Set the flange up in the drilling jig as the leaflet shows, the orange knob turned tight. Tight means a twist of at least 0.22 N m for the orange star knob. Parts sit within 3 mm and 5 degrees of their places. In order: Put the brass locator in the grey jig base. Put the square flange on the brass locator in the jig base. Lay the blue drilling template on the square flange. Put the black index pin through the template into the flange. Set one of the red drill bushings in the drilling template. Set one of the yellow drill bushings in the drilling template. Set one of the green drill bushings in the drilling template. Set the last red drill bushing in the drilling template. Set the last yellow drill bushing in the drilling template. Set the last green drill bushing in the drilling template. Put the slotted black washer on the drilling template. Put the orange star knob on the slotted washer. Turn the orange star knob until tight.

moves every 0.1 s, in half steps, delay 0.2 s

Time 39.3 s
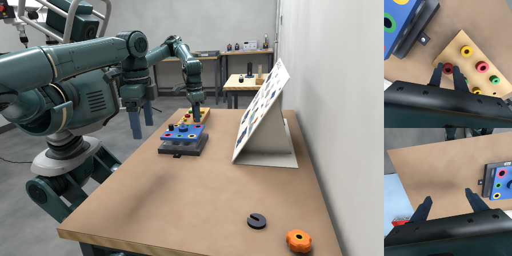C521 R464560403500600500516500599081e414514346 L498590497500600500475500597025e477516567

hold
L500476498
L497452494
L484442474
L472440447e507458461
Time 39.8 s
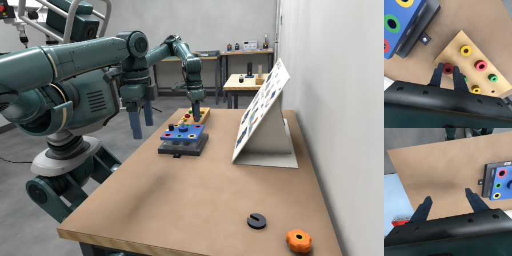C521 R464560403500600500516500599081e414514346 L498585497500600500474500597025e476515567

L461452427e514452441
L453464414
L451472408
L450476406
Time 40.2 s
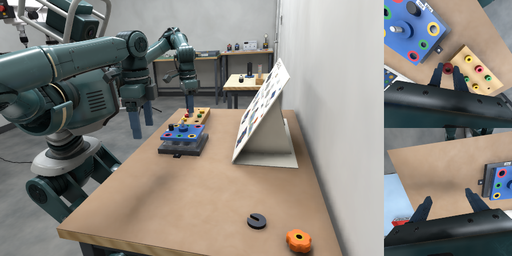C521 R464560402500600500516500599081e414514346 L489574479500600501474499597025e479505554

L448478404e509468408
L450484406e503470405
R500500500 L453496410e501480407
L456512419
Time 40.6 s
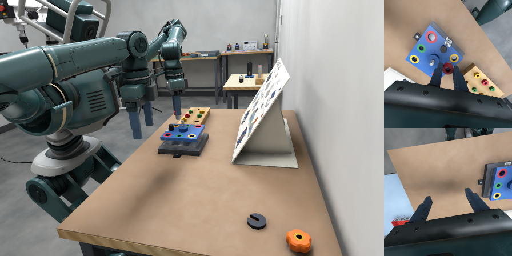C521 R464560402500600500516500599081e415514346 L478570458500600501474499597025e481498534

L473530449
L489538477
L497526494
hold
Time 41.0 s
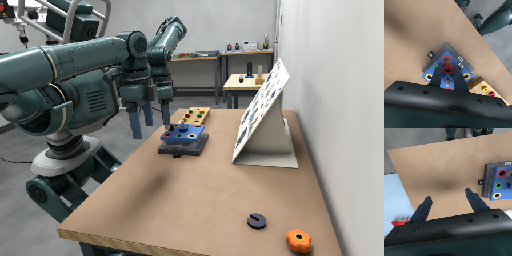C521 R464560403500600500516500599081e415514346 L472576448500600500474500597025e482499520

hold
hold
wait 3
L502508500
L502514500500500502500
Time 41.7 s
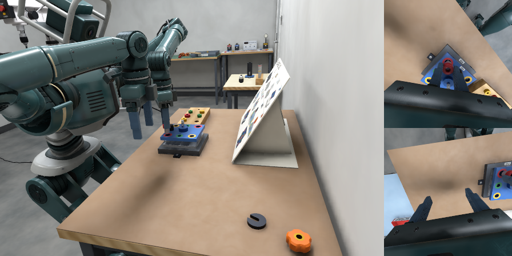C521 R464560403500600500516500599081e415514346 L472576448500600500474500597025e483500520

L502516502
L502512500
L500512500
L500516500
